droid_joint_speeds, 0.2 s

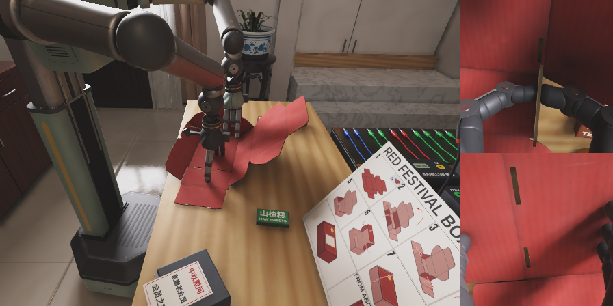R joints 89 23 -119 100 -60 -6 77, 467 -102 17, 0 2 -100, 1 100 2, 126, tips 0 -76 144, 23 71 147, 0 71 147, -23 71 147. L joints 93 25 -118 99 -59 -6 72, 516 108 55, 9 -5 -100, 1 100 -5, 0, tips 0 11 128, 23 -88 139, 0 -5 130, -23 -89 140. Torso joints 734. Base. Camera 619 -817 586, -10 81 -58, 99 15 3

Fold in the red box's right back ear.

[0.00, 0.00, 0.00, -0.01, 0.00, 0.00, 0.00, 0.10, 0.000, 0.000, 0.000, 0.000, 0.000, 0.000, 0.000, 0.000, 0.000, 0.000, 0.000, 0.000, -0.13, 0.08, -0.07, 0.33, 0.11, -0.46, 0.16, 1.00, 0.000, 0.000, 0.000, 0.000, 0.026, 0.015, 0.000, 0.006, -0.001, 0.000, 0.024, 0.015, 0.000, 0.000, 0.000, 0.00]
